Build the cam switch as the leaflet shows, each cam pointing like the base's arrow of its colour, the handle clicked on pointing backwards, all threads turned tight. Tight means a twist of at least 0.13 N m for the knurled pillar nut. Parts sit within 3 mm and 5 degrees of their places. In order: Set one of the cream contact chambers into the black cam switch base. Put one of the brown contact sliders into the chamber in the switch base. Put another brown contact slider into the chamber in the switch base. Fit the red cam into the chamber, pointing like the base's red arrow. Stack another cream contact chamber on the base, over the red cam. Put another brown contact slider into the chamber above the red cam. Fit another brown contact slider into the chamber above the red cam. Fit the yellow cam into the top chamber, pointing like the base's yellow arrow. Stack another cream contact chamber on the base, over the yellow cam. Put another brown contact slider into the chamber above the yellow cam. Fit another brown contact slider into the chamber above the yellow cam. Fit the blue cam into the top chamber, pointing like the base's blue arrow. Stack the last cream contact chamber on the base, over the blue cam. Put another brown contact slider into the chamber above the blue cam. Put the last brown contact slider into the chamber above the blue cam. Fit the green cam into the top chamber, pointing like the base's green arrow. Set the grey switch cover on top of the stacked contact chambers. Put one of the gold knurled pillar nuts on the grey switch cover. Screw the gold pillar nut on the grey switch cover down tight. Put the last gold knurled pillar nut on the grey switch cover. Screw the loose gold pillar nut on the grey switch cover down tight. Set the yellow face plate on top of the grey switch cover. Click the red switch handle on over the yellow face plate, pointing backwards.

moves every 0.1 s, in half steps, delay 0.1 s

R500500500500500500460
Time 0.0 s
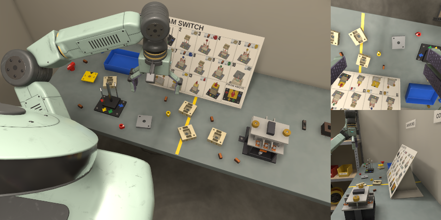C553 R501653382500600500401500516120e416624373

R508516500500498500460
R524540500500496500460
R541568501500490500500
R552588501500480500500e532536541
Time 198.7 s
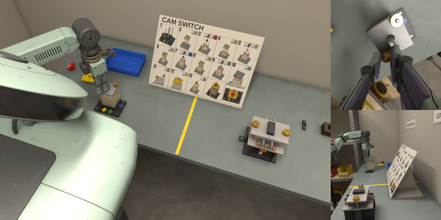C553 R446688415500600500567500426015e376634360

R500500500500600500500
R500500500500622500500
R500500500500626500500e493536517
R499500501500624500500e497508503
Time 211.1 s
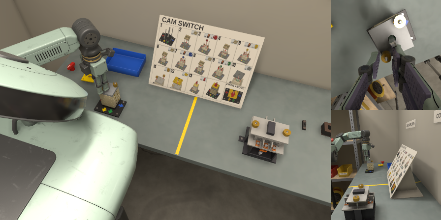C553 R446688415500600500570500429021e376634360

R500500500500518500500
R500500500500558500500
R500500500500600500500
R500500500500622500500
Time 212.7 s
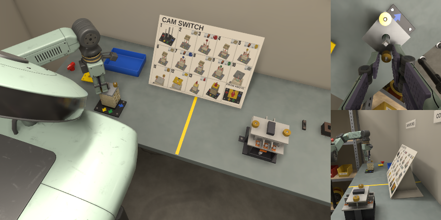C553 R446688415500600500551500414021e375636361

R499500499500486500500
R500500500500552500500
R500500500500600500500
R500500500500624500500
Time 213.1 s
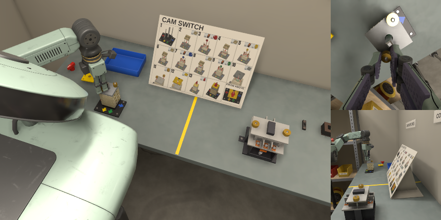C553 R446688415500600500549500413015e375637361

R500500500500628500500e495536518
R499500501500626500500e498508504
R499500501500618500510e499498499
R499500501500572500506
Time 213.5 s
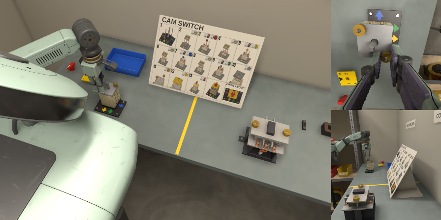C553 R447688415500600500462500408015e374645365

R499500501500512500500
R500500500500448500500
R500498500500400500500e510444472
R499498499500378500500e511446474
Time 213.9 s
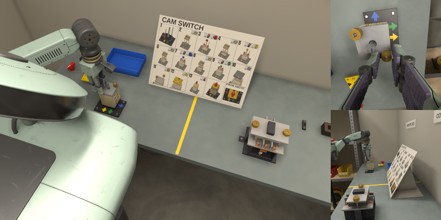C553 R446688415500600500465500406021e374643364

R500500500500372500500e507468483
R500502500500372500500e500496497
R500500500500382500490e500502500
R500498500500428500500
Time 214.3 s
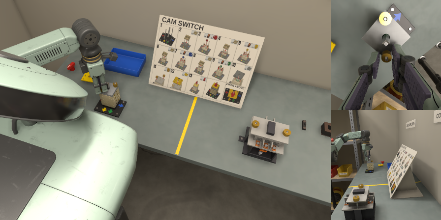C553 R446688415500600500551500414021e375636361

R500500500500486500500
R500502500500552500500
R500502500500600500500
R500502500500622500500e490552525
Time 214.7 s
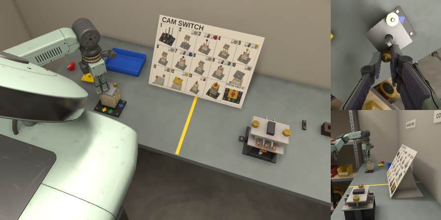C553 R446688415500600500548500412015e375638362

R500502500500626500500e495532515
R500502500500628500500e499506501
R499500501500620500510e498510504
R499500501500572500506
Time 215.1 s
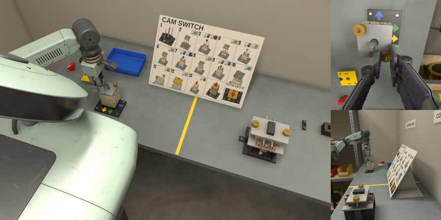C553 R447688415500600500463500407015e374645365

R499502501500516500500
R500502500500448500500
R500500500500400500500
R500498500500376500500
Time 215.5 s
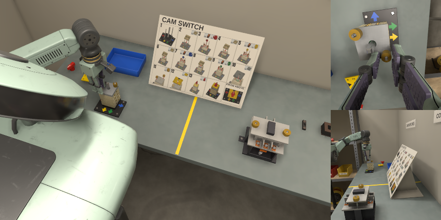C553 R446688416500600500465500406021e373645365

R500498500500372500500e508458479
R500500500500372500500e503482489
R500500500500380500500e500496497
R500500500500420500500
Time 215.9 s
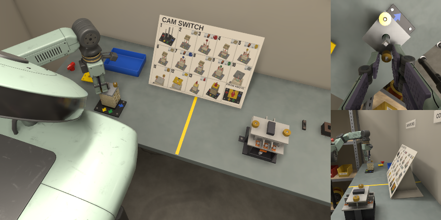C553 R446688415500600500551500414021e375636361

hold
hold
R500500500500500500500
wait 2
R500500500500506500490
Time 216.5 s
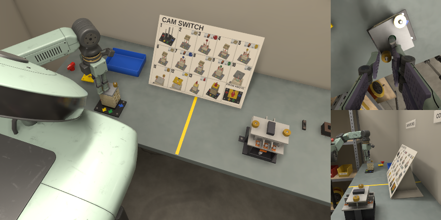C553 R446688415500600500570500429021e375635360

R500500500500520500500
R500500500500558500500
R500500500500598500500
R500500500500622500500
